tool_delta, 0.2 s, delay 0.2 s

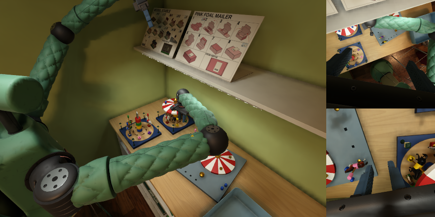R 109 776 950, -1 100 0, -69 0 73, 30. L -66 135 921, 33 94 -12, 6 -15 -99, 110. Base. Camera 968, -2 58 82, 100 4 0

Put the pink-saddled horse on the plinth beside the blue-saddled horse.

R466410519501500496500 L500501500 B500500500
